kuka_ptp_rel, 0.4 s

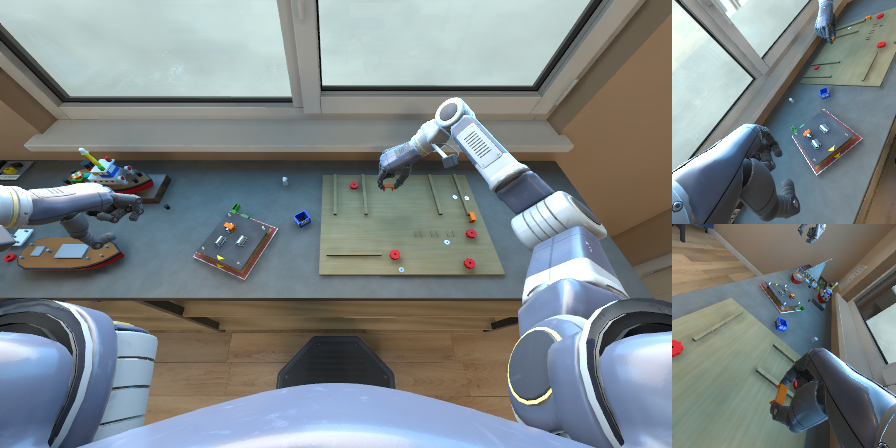R joints 31 70 -71 50 100 -83 -80, 575 -157 104, 0 2 -100, -6 100 2, 13, tips 15 27 124, 15 65 125, 6 45 63, -10 42 57, -22 42 51. L joints 102 64 -59 106 92 -94 -31, 344 420 232, 0 -1 -100, -88 48 0, 21, tips 17 -22 107, 17 -72 108, 6 -43 74, -10 -40 66, -21 -39 60. Torso joints 564. Base. Head 0 57. Camera 103 1 631, 54 0 -84, 0 -100 0

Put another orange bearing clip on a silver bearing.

R: PTP_REL {A1 0.25, A2 -0.01, A3 -0.12, A4 0.98, A5 -0.17, A6 0.16, A7 0.70}
R: GRIP(0.0)
L: PTP_REL {A1 0.40, A2 -0.18, A3 0.08, A4 -0.24, A5 0.19, A6 -0.15, A7 -0.59}
L: GRIP(20.6)
SET_base({forward -4.8, left 9.5, turn_left 0.02})
